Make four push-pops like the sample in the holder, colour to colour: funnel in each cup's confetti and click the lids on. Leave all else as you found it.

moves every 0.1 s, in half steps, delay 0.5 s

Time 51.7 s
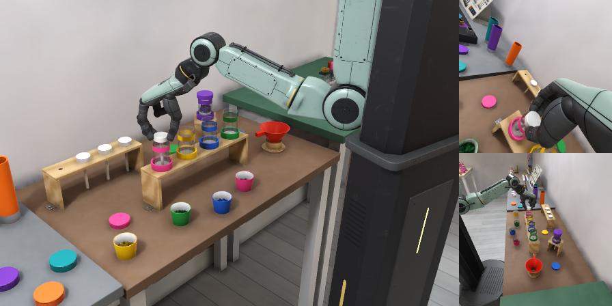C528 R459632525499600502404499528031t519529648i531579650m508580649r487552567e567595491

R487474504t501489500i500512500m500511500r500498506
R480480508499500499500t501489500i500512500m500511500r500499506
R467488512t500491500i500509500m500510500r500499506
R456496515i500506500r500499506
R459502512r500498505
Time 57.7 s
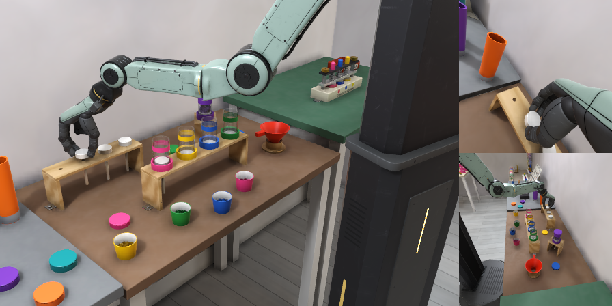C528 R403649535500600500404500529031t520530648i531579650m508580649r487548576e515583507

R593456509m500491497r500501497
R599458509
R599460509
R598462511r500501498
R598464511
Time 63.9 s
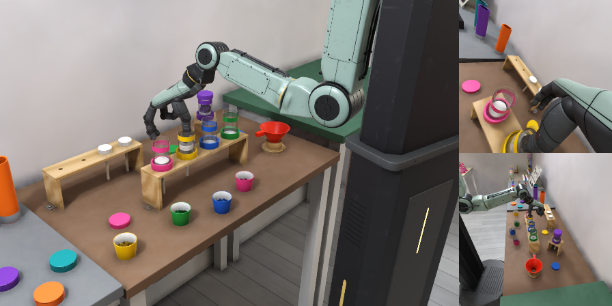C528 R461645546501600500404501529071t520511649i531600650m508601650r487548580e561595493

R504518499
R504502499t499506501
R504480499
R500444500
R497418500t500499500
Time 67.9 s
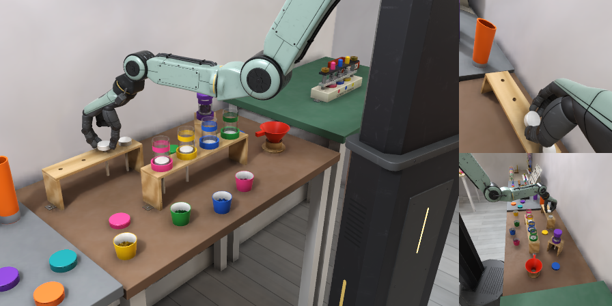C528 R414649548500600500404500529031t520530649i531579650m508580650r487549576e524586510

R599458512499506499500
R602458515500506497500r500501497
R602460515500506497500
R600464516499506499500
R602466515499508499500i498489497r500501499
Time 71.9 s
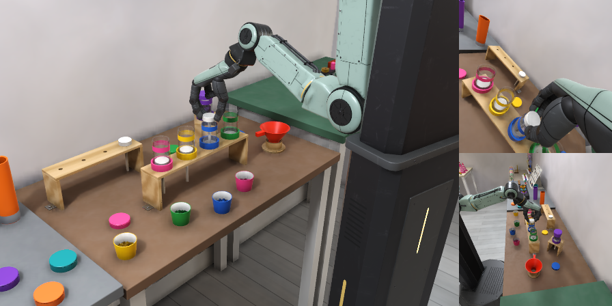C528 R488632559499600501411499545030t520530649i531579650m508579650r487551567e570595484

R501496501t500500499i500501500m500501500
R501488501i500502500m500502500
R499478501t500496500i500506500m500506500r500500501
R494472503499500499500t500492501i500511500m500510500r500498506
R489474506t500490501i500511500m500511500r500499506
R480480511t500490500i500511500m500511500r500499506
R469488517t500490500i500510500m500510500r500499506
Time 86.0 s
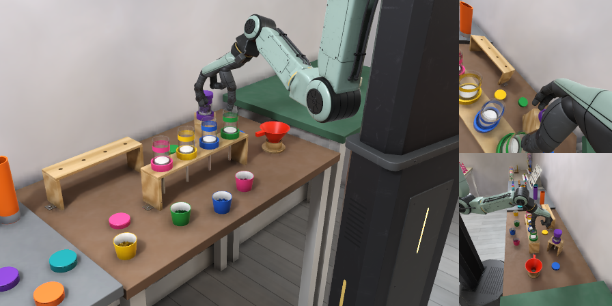C528 R493632581500600500411500545070t519511649i531601650m508600650r487548580e560595498

R530492516t500492500i500509500m500509500
R554500529t500490500i500510500m500511500
R573514540t500489500i500511500m500511500
R580526544t500489500i500510500m500511500
R583532544t500490500i500509500m500509500
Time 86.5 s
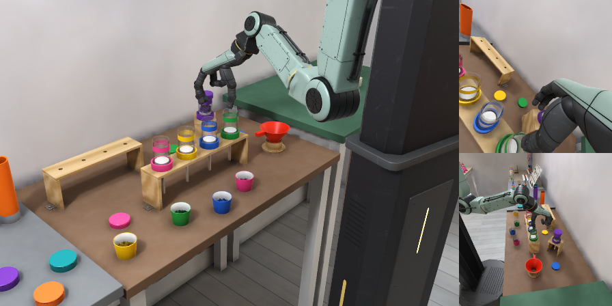C528 R493631581500600500411500545071t519511649i531601650m508601650r487548580e560595498

R583538544
R582542543
R577546542
R575548542
R569554536
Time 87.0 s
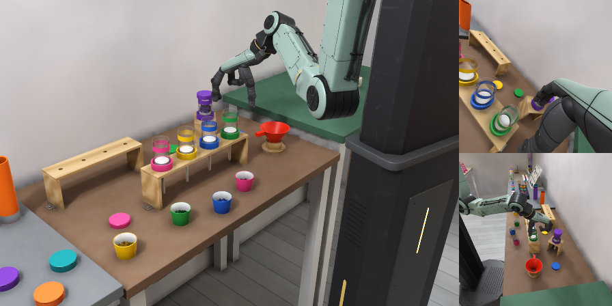C528 R509633590500600500411500545102t519496649i531617650m508617650r487548580e561595500

R559556532
R538550519
R518536510
R506520503
hold
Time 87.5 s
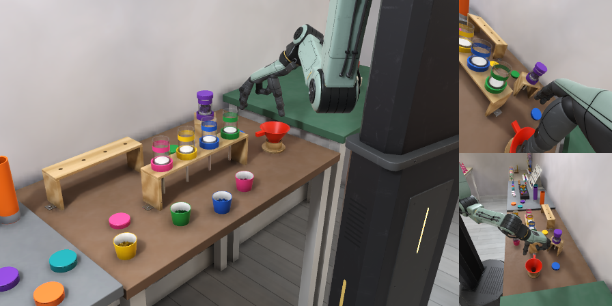C528 R531645602499600499411500545113t519490648i531622650m508622650r487548580e563594508

hold
hold
hold
R499516499
R499530496
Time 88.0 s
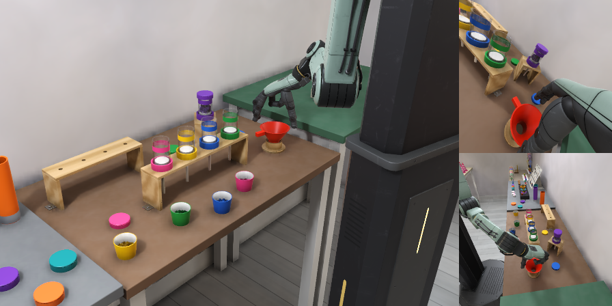C528 R540657607500600499411500545113t519490648i531622650m508622650r487548580e564593513

R501534496
R504532499
R504520499
hold
hold
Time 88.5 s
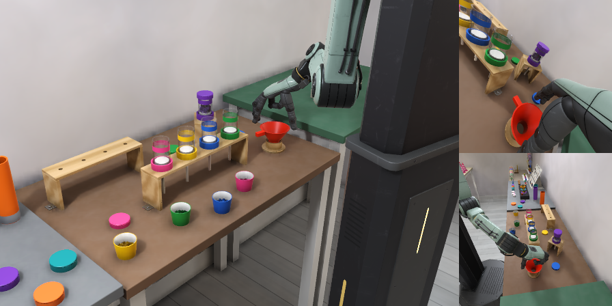C528 R540659607500600500411500545113t519490648i531622650m508622650r487548580e564594512

hold
Rt500503500i500499500m500498500
Rt500507500i500495500m500495500
Rt500510500i500492500m500491500
Rt500510500i500491499m500490500
Rt500506500i500490499m500489500
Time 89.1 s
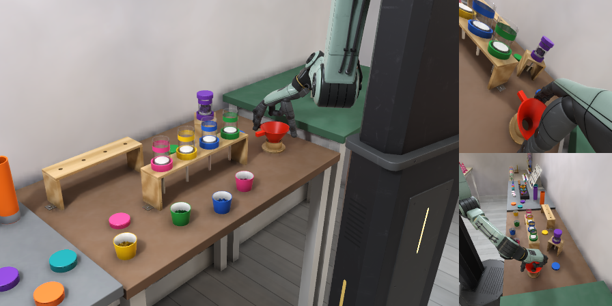C528 R541665606500600500411500545113t519490648i531622650m508622650r487548580e564593513

Rt500502500i500501500m500495500
Rm500495500
Rt500508501i500496501m500499500r500500499
Rt500513501i500490500m500497500r500500497
Rt500517500i499490500m500495499r500500496
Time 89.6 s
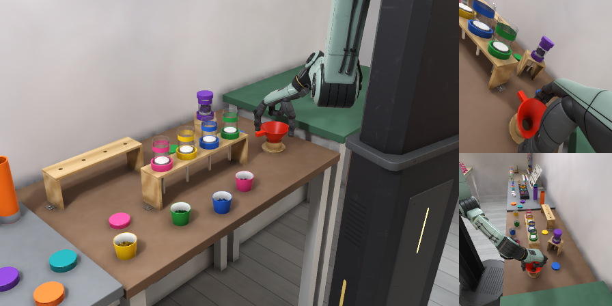C528 R541665606500600500411500545092t520501648i531612650m508612650r487548580e564593513

hold
Rm500495500r500500497
R500498500t501513501r500500497
R500488500r500500497
R500476500i500491501r500501497
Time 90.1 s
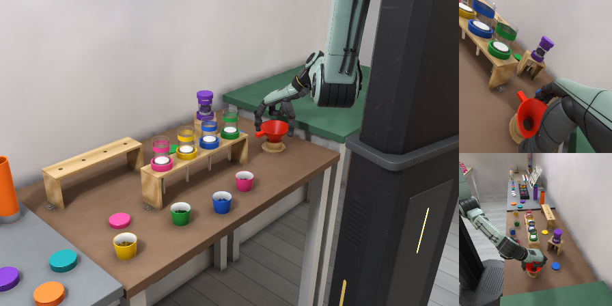C528 R541665606500600500411500545087t519503649i531610650m508608650r487548578e564593513

R500470500r500501497
R500468500
R499458499i499491501r500501497
R497446497
R493428493
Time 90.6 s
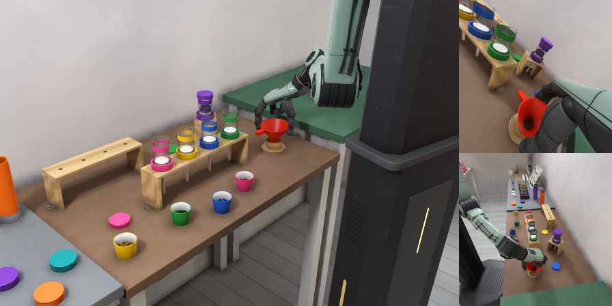C528 R541663606500600500411500545084t519505649i531611649m508607650r487548573e564594512

R487412487r500502499
R476404479
R466404469
R455412457
R448422447
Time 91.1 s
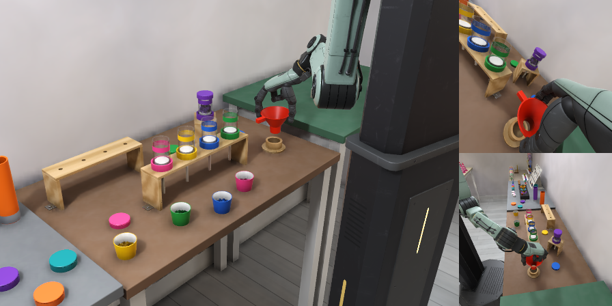C528 R541652606500600500411500545084t519505649i531611650m508607650r487550569e564594511

R440434439
R433444434
R428456430
R426466427
R423476424
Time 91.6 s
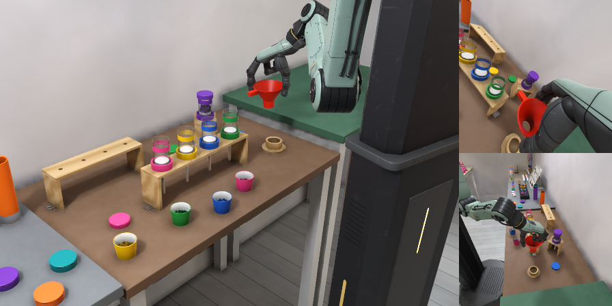C528 R532625597501600501411500545084t519505649i531610650m508607650r487552568e563594507

R423482424
R424488426
R424494426
R428500427
R428502430
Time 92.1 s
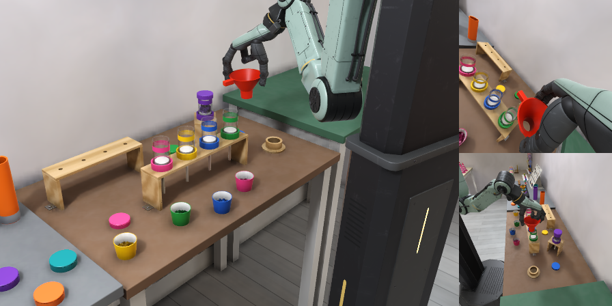C528 R512612578501600500411501545084t519505649i531611650m508607650r487552568e562595497

R428506430
R428510430
R430512432
R430516432
R430518432t502512500
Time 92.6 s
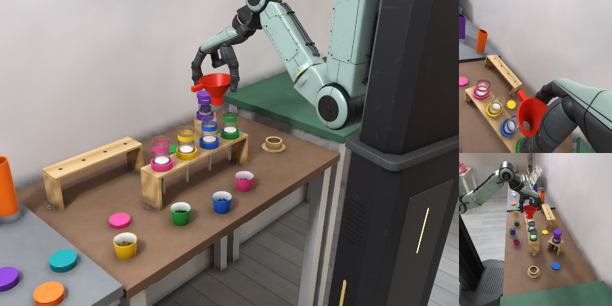C528 R492609557501600500411501545084t519505649i531611650m508607650r487552568e565595489

R430520432
R435522437
R451520453
R471514470
R489506489
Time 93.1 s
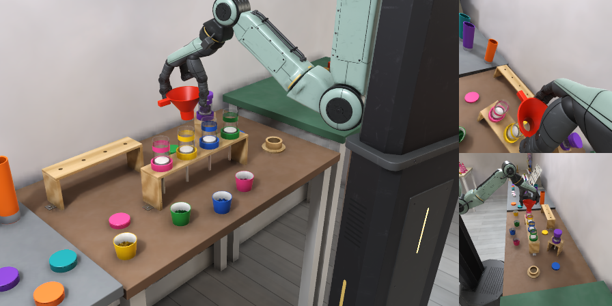C528 R472613538501600500411501545084t519505649i531611650m508607650r487552568e567595490

R499502499
hold
hold
hold
R501508501496500507500
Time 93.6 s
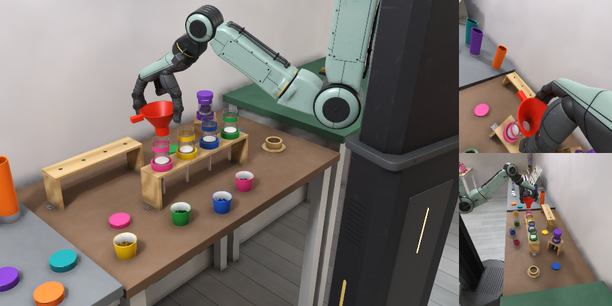C528 R459618524501600500411501545084t520506649i531611650m508606650r487552568e563595493

R503516500493500513500
R504522499494500511500
R503524500
R500524500
R499524499
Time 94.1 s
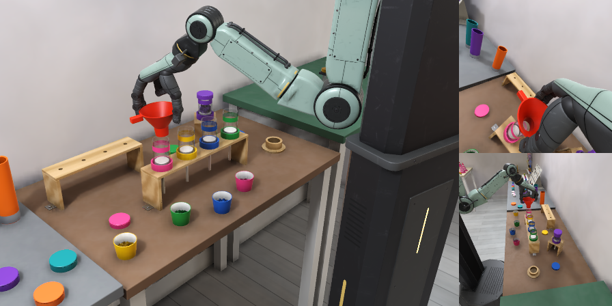C528 R458618525499600500411500545084t520506649i531611650m508606650r487552568e563595492

R500524500
R503520500
R500510500
R500504500
hold
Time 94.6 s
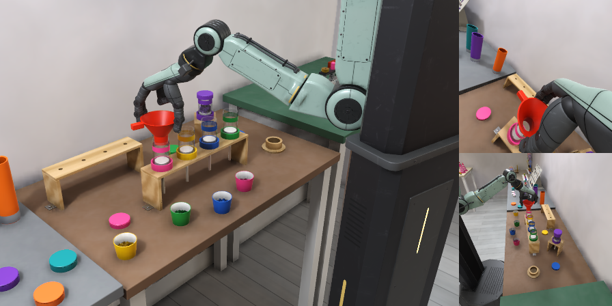C528 R459624524493600496411496545084t520506649i531611650m508606650r487552568e569595490

hold
Rt500509501i499493501m500497500
Rt500503500i500498500m500499500
Rt500499500i500501500m500501500
hold
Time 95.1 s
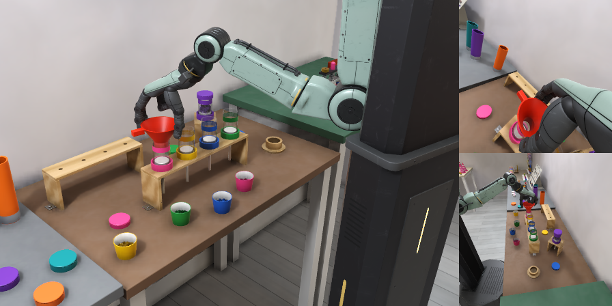C528 R459628524493600496411496545084t520506649i531611650m508606650r487552568e570595490

Rm500501500
Rt500499500i500501500m500501500
R497498500t500497500i500503500m500503500
R494496503t500492500i500506500m500507500r500498503
R497480503t500490500i499508500m500510500r500499506
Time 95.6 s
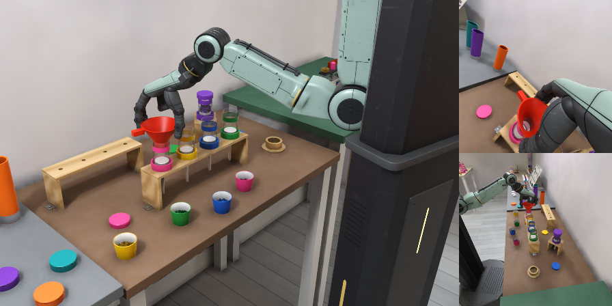C528 R459628524493600496411496545087t520504648i531612650m508607650r487552568e570595490

R504462501499498499500t500490500i499505501m500511500r500499506
R530456510499490499500r500499507
R556458520500482500500i500501500r500499505
R575468525500476500500i500500499r500498505
R579480526500474497500
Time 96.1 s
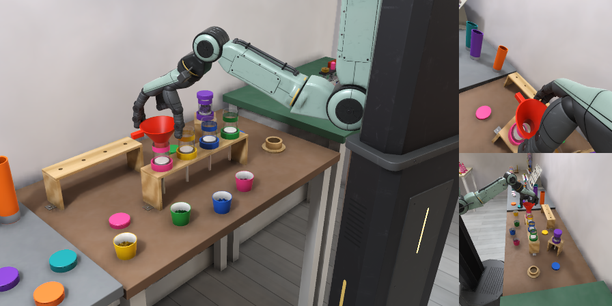C528 R458627525493600496411496545098t520498649i531618650m508613650r487551569e569595490

R579490526500476497500
R578498527499476499500
R578506527499476496500
R578516527499474496500
R576526526499474496500
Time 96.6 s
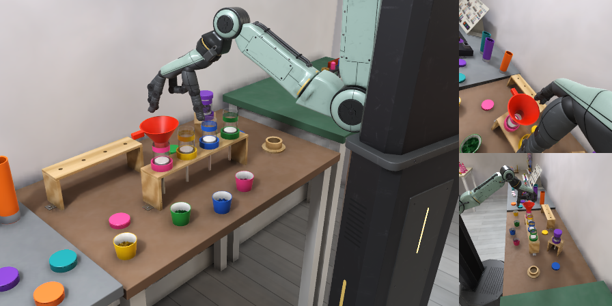C528 R471616529494600495405496531112t520490648i530619651m508622650r487549579e572595487

R576538526499474496500
R576558526500470497500
R568578523499468496500
R554590517499468496500
R538596513499470496500
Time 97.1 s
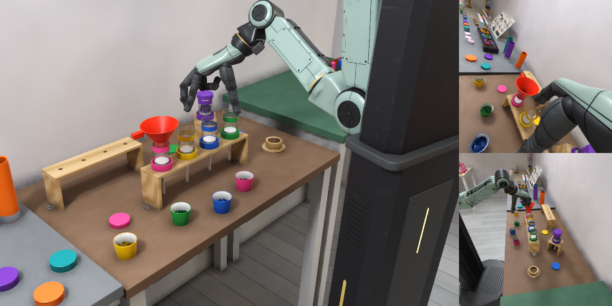C528 R493618536496600493400497507111t520490648i530617652m508622650r487548580e573594479

R524598510499470496500
R514588506500474497500
R507564501501482499500
R503538500501488499500
R500516500
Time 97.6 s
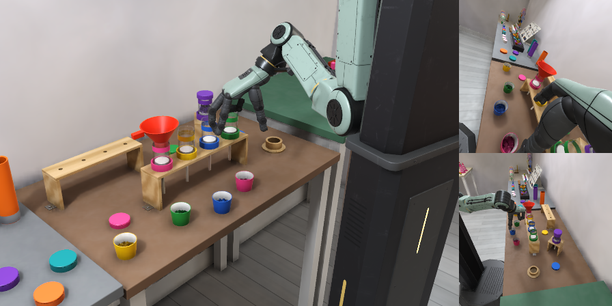C528 R511637542500600492402498478111t520490648i530617652m508622650r487548580e568594478

hold
hold
hold
hold
R501528499t500504500i501503498m500497500
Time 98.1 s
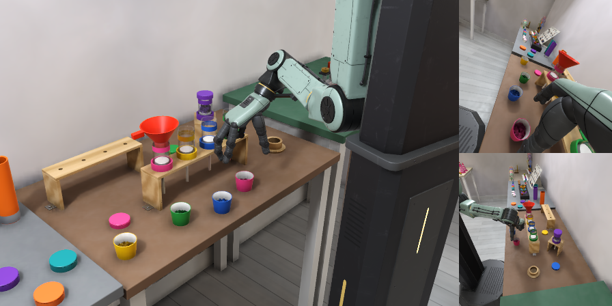C528 R514655543503600491408499460111t520490648i530617652m508622650r487548580e566595483

R501554499t500508500i501500498m500494500
R501558499t500510500i500497498m500491500
R500550500501500499500t500510500i500494498m500490500
R500542500t500510500i500493499m500489500
R500534497t499511500i500491500m500489500
R500526497t500511500i500490500m500489500
R501518499t500511500i500490500m500489500
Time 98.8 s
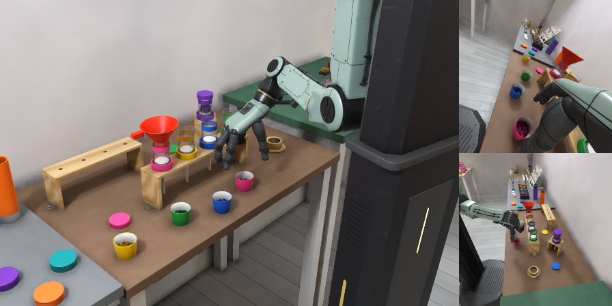C528 R514661543503600491408499460104t520494649i531617652m508619650r487548580e566595484

Rt500510500i500490500m500489500
Rt500509500i500489500m500489500
Rt500509500i500489500m500489500
R500500500t500509500i500489500m500495500
Rt500499500i500501500m500499500
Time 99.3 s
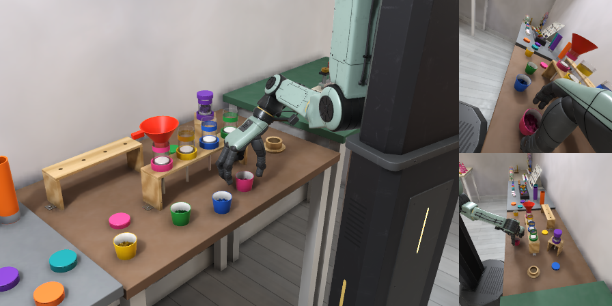C528 R514672542504600492408500460073t519511649i531604650m508602650r487548580e565595485

Rt500502499i500502500m500498499r500500499
Rt500506498i500500499m500496498r500500496
R500498500t500509498i500497499m500495498
R500480500t500510499i500495500m500493499r500500496
R500458500r500500497
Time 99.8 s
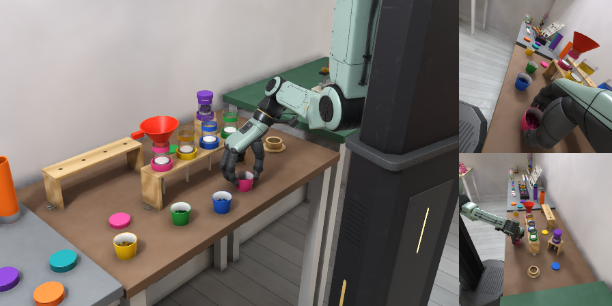C528 R514673542504600492408500460046t520523649i531588650m508588650r487548580e565595485

R500434500m500492498r500500497
R497412500501502501500r500501497
R486404497507506501500r500501497
R473404493511510503500
R459408490514512503500r500501497
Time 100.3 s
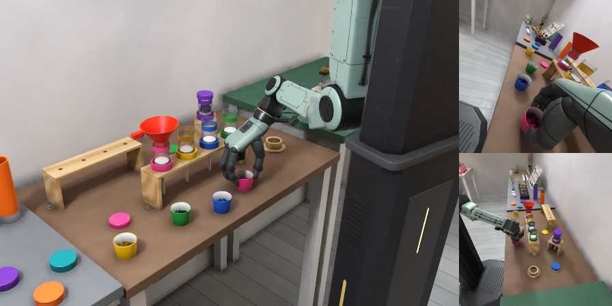C528 R514672542504600492408500460045t520524648i531588649m508588650r487548575e565595485

R446414488514512503500
R436418490513512504500
R434422490513512504500r500502499
R428426490514512506500
R425430487514512506500
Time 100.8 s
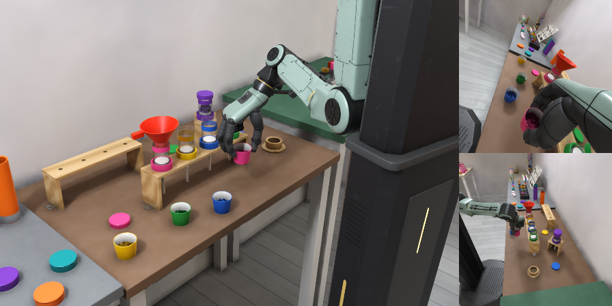C528 R511648542502600498406501465044t520523649i531587650m508587650r487549571e568594479

R421434485514512506500
R417438487514510506500
R414446487514510506500
R411454487514512506500
R411470487514512506500
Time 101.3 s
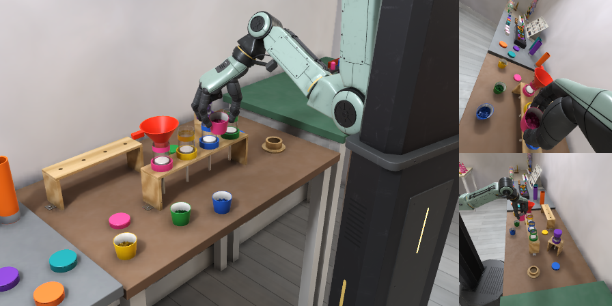C528 R494625540500599512403503476044t520523649i531587650m508587650r487551568e572594481

R417490487513510504500
R445514490510506504500
R476528496506504503500
R494522500504502501500
hold
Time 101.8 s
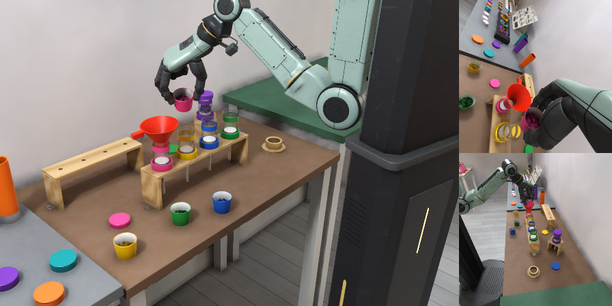C528 R470609536499597526401502488044t520523649i531587650m508587650r487552568e564595492

hold
hold
hold
hold
hold
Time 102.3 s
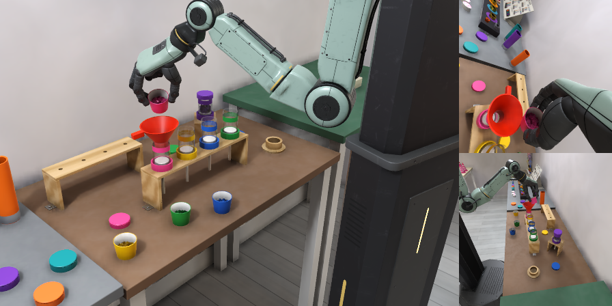C528 R457611535499594534400501495044t520523649i531587650m508587650r487552568e559595494

R503502497507500501500
R501506496518500502500
R501508493528500503500
R503508492534498503500
R504508490535498502500
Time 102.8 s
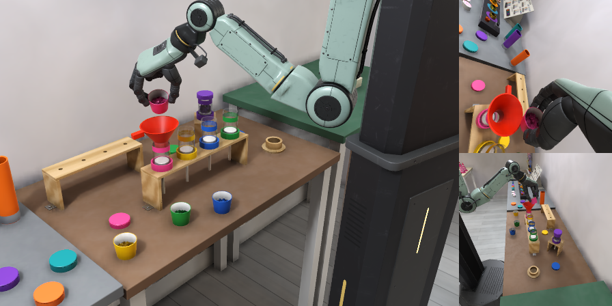C528 R457611535498594534400500494044t520523649i531587650m508587650r487552568e559595494

R501508490535500502500
R500510492537500503500
R501510490537500503500
R500508489535500502500
R500510489535500502500
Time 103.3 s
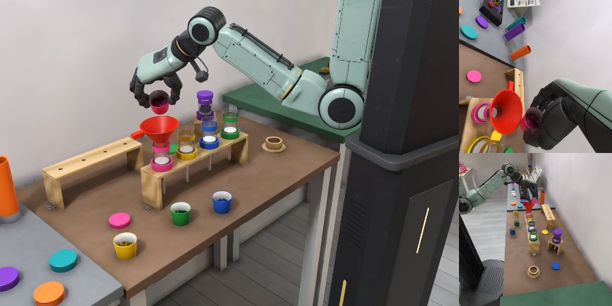C528 R457613534496585552400500494044t520523649i531587650m508587650r487552568e566595492

R501510490537500503500
R501510490538498502500
R501510490537498500500m500494499r500500499
R500510492535500502500
R500510492537500503500
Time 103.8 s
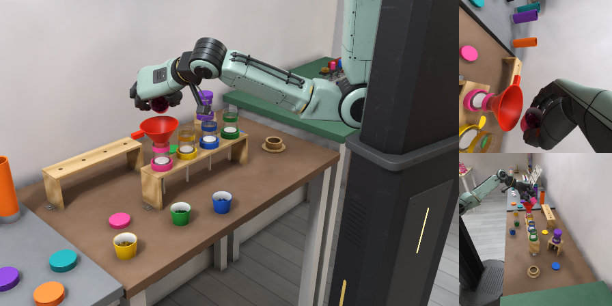C528 R458614533495562578400500494044t520523649i531587650m508587650r487552568e574595492

R501508490537500503500
R501504490535500502500
R500502492537500500500
R500502492537500500500
R500500492537500503500
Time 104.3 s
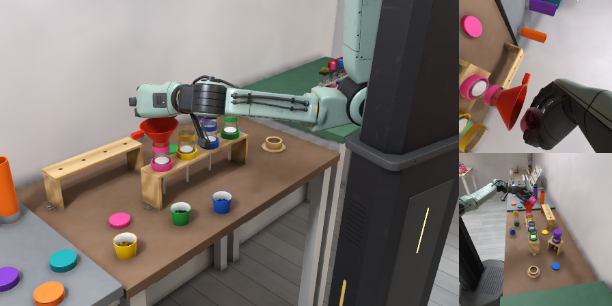C528 R458615531494531595400500494044t520523649i531587650m508587650r487552567e576595495

R500496492537500503500
R500494494535500502500
R501494496534500500500
R501492496533502502500
R500492497527500502500
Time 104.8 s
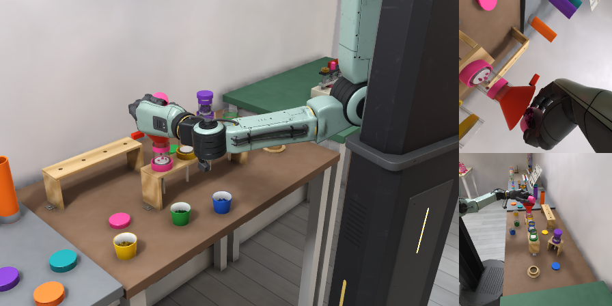C528 R458615528493496600400500493044t520523649i531587650m508587650r487552567e573595495

R500494497520500500500
R500496497511500500500
hold
hold
hold
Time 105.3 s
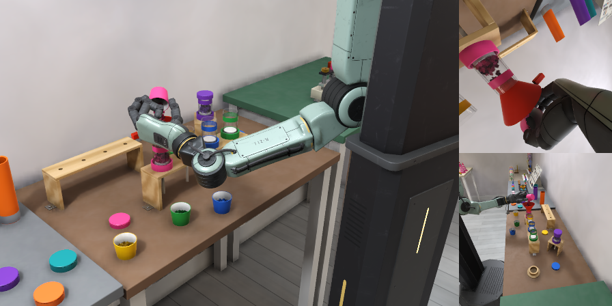C528 R458612526494463593400500494044t520523649i531587650m508587650r487552567e568595494

hold
hold
hold
R500504503492500500500
R500506503480500500500
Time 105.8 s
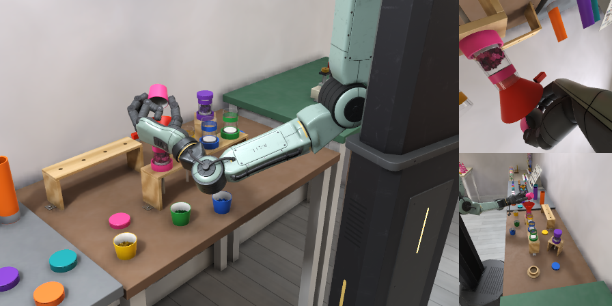C528 R458611525494454588400501493044t520523649i531587650m508587650r487552567e567595493

R501508504472500500500
R500508506467500498500
R500506506463500497500
R499500507463500497500
R499476507466500497500
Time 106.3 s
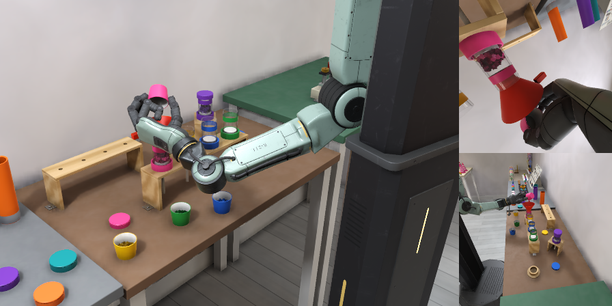C528 R458611526494456590400500493044t520523649i531587650m508587650r487552567e567595494

R499450507468498496500
R496430513468496493500
R491420520468494493500
R488422531468494493500
R487428538469496494500
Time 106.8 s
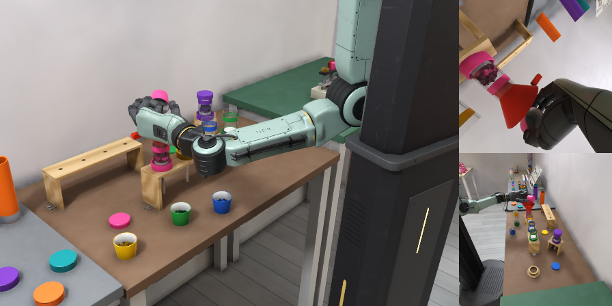C528 R458614527494486599400500494044t520523649i531587650m508587650r487552567e572595495

R490436544472496494500
R498448552472496494500
R507460558472496494500
R526480555472496494500
R549502547470496493500
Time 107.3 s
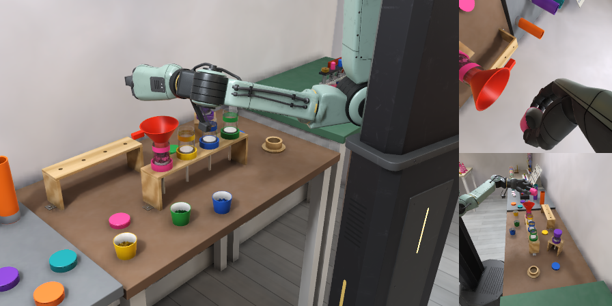C528 R456599531490516598401504490044t520523649i531587650m508587650r487552567e575595494

R563516533468496493500
R571528520468496493500
R573536509466496491500
R572538502466496491500
R571540498466496491500
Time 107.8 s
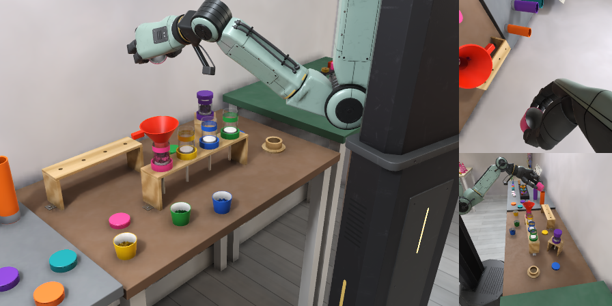C528 R457586546488546588402507483044t520523649i531587650m508587650r487552567e567595492

R569544496466496491500
R569546493465496490500
R569550491462496490500
R567554491462496490500
R565558489463496488500
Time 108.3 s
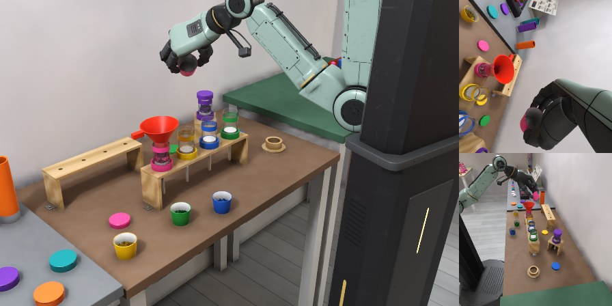C528 R477595551489572569403507476044t520523649i531587650m508587650r487552567e574595486

R562562489463496488500
R558566491463496488500
R552570490462496487500
R542578492460494488500
R530584496465494490500
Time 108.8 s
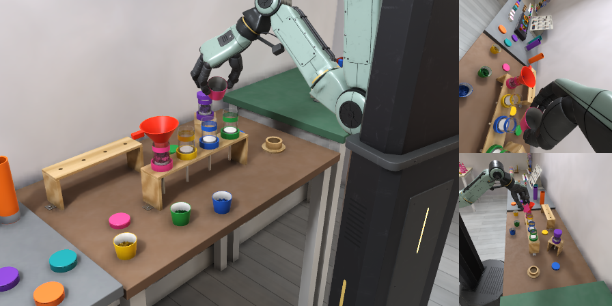C528 R496608548492591540405505469044t520523649i531587650m508587650r487552567e573594478

R516590499475496491500
R506596500484498493500
R501602501
R500604500
R500598497
